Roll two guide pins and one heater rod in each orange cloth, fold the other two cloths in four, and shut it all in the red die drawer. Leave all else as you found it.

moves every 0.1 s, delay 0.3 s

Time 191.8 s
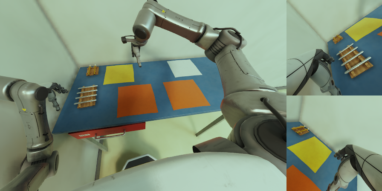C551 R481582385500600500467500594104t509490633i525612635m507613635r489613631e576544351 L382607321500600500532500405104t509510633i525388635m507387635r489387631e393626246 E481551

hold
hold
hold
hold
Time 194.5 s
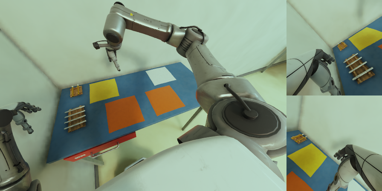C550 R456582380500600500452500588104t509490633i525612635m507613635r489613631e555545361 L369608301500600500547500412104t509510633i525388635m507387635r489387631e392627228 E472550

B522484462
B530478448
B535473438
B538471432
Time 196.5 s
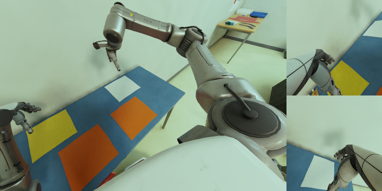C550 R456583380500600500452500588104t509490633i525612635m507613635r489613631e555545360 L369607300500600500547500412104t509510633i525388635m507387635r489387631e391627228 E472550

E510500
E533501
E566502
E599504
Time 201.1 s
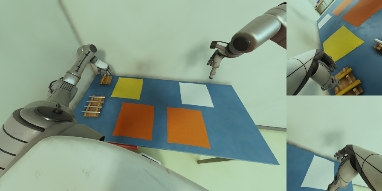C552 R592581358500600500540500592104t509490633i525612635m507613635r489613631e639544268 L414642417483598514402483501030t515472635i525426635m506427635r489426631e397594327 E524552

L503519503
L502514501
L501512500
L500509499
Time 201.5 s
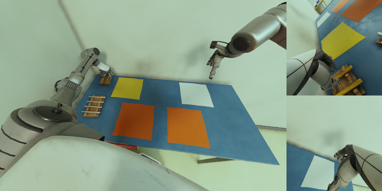C552 R592582358500600500540500592104t509490633i525612635m507613635r489613631e638544268 L415651419483598514401483502030t515472635i525426635m506427635r489426631e401595329 E524552

L500506499
L501502499
hold
hold
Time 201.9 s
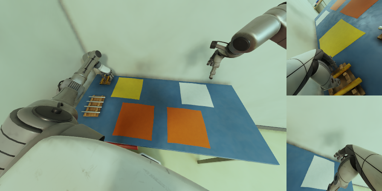C552 R592582358500600500540500592104t509490633i525612635m507613635r489613631e639544268 L415656420483598514402483502030t515472635i525426635m506427635r489426631e404596331 E524552

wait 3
L501498497
L501497497
L501497497
hold
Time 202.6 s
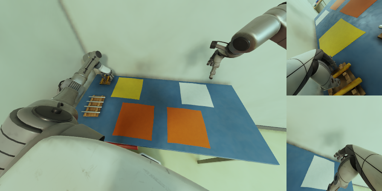C552 R592582358500600500540500592104t509490633i525612635m507613635r489613631e638544268 L415657420483597514402483502030t515472635i525426635m506427635r489426631e405596331 E524552

hold
Lt501497500i500501500m500501500r500501500
Lt501494500i500504500m500505500r500505500
Lt501493500i500505500
Lt501494500i500505500m500505500r500505500
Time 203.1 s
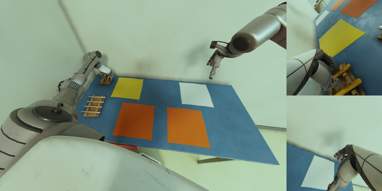C552 R592582358500600500540500592104t509490633i525612635m507613635r489613631e638544268 L415656420483598514402483501030t515472635i525426635m506427635r489426631e404597330 E524552

Lt501495500i500505500m500505500r500505500
Lt501495500i500505500m500505500r500505500
Lt501495500i500505500m500505500r500505500
Lt500500499i500505500m500505500r500505500
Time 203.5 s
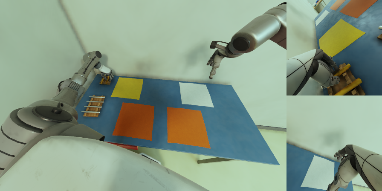C552 R592582358500600500540500592104t509490633i525612635m507613635r489613631e638544268 L415656420483598514402483502017t516465635i525431635m506432635r489431631e404597330 E524552

Li500505500m500505500r500505500
Li500505500m500506500r500505500
Li500506500m500500499r500505500
Lt500501500r500505500
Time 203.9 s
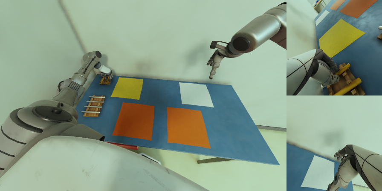C552 R592582358500600500540500592104t509490633i525612635m507613635r489613631e639544268 L415656420483597514402483501009t516463635i525437636m506438636r489438631e404597330 E524552

Lt501493498i499503498m500502498r500505500
Lt502484495i498506496m500506498
Lt503477492i497509495m500508498
Lt502481494m500505499r500504498
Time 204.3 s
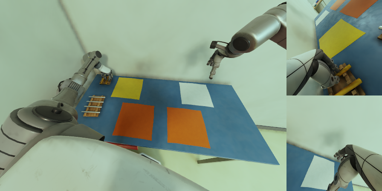C552 R592582358500600500540500592104t509490633i525612635m507613635r489613631e638544268 L415656420483598514402483502009t516466634i526442636m506439635r489444632e404597330 E524552

Lt500489497i499506498m500503499
Lt499500500i500501500m500501499r500501500
Lt499502501
Lt499501500
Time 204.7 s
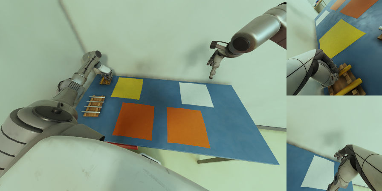C552 R592582358500600500540500592104t509490633i525612635m507613635r489613631e638544268 L415656420483597515402483501000t518456632i523445634m507443635r489448631e404597331 E524552

Lt500499500m500500501r500500499
Lm500499501r500501499
Lt500499500i500499500r500500499
Lm500498500r500499500
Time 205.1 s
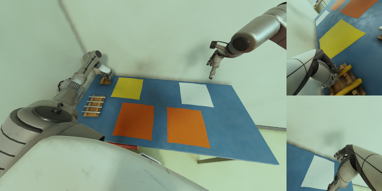C552 R592582358500600500540500592104t509490633i525612635m507613635r489613631e638544268 L415656420483597515402483501000t517458632i524444634m507444634r489448631e404596331 E524552

Lt500501500i500498500r500498500
Lt500502500i500497500m500497500r500497500
Lt499508500i500490500m500492500r500492500
Lt498514501i501486500m500488500r500486501
Lt497517502i501489501r500486501
Lt498512502r500489501
Lt499502501r500494500
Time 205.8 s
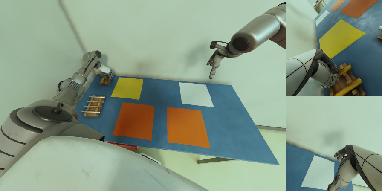C552 R592582358500600500540500592104t509490633i525612635m507613635r489613631e638544268 L415656420483597514402483501003t517459632i524440634m507439635r489445630e404596331 E524552

Lt501497501r500497500
Lt501495500
hold
hold
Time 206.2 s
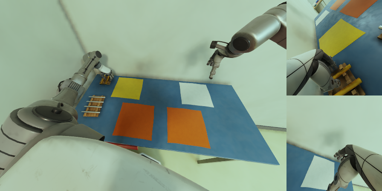C552 R592582358500600500540500592104t509490633i525612635m507613635r489613631e639544268 L416656420483598514402483502030t514475634i525429635m507429635r489430631e404597330 E524552

L500500499500500497500
L500501499500501494500
L500502498500501493500
L500501498500501493500
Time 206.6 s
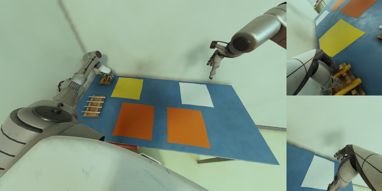C552 R592582358500600500540500592104t509490633i525612635m507613635r489613631e638544268 L415656420483598514401483502025t515470634i525429635m507429635r489429631e404597330 E524552

L500500498
L500499498500500499500
hold
hold
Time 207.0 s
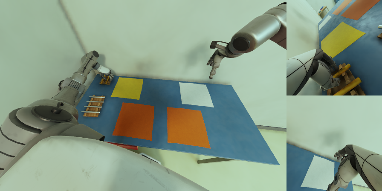C552 R592582358500600500540500592104t509490633i525612635m507613635r489613631e639544268 L415658420493599514400493503025t515470634i525429635m507429635r489429631e405595332 E524552

Lt500497500i500502500m500503500r500503500
Lt501495500i500503500m500504500r500504500
Li500503500r500504500
Lt501496500i500504500m500504500r500504500
Lt501496500m500504500r500504500
Lt501496500i500504500m500504500r500504500
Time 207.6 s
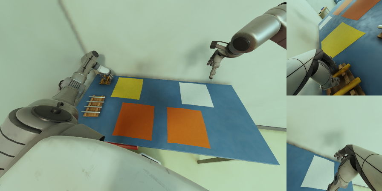C552 R592582358500600500540500592104t509490633i525612635m507613635r489613631e638544268 L415658420494599514400493503021t515468634i525431635m507431635r489431631e406595332 E524552

Lt500501500i500504500m500504500r500505500
Li500504500m500504500r500504500
Li500504500m500504500r500505500
Li500504500m500505500r500505500
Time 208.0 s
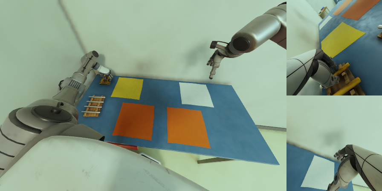C552 R592582358500600500540500592104t509490633i525612635m507613635r489613631e639544268 L415658420494599514400493503013t516464634i525435635m507436635r489436631e406595332 E524552

Li500504500m500502500r500505500
Li500504500m500499500
Li500505500r500501500
Lt501492498i499502499m500503499
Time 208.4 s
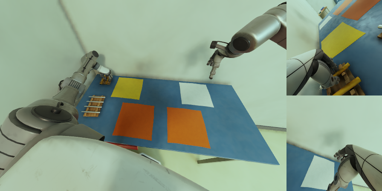C552 R592582358500600500540500592104t509490633i525612635m507613635r489613631e638544268 L415658420494599514400493503011t516467634i525440635m507440635r489441631e406595332 E524552

Lt502485496i499504497m499505498r500502499
Lt502480494i498507496m499507498r500503499
Lt502482494
Lt501483495i498509497
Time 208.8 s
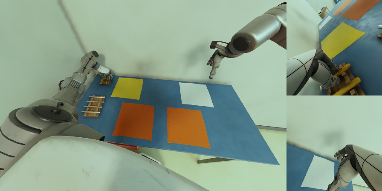C552 R592582358500600500540500592104t509490633i525612635m507613635r489613631e638544268 L415658420494599514400493503009t516467634i525442636m507441635r489443632e406595332 E524552

Lt501484495
Lt501484495m500506497r500504498
Lt501483495
L501496498t501483495
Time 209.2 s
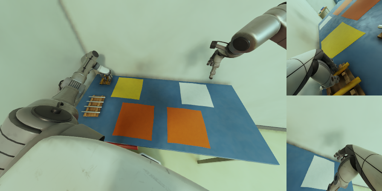C552 R592582358500600500540500592104t509490633i525612635m507613635r489613631e638544268 L415658420494599514400493503007t516465634i524442635m506442636r489444632e406595332 E524552

L501491498t501483495r500502499
L500485497t501483494
L500481497t501483494
L502477493500497500500t501483494
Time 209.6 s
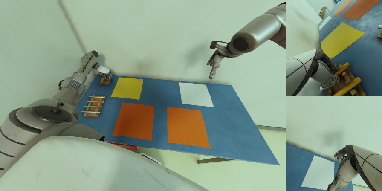C552 R592582358500600500540500592104t509490633i525612635m507613635r489613631e638544268 L415657420494599514400493503007t516465634i524442635m506442635r489445631e406595332 E524552

L506472486500493499500t500483495i499509496
L510470476500490499500t500484495
L515470465500488499500t500484495
L520478460500486498500t500483495
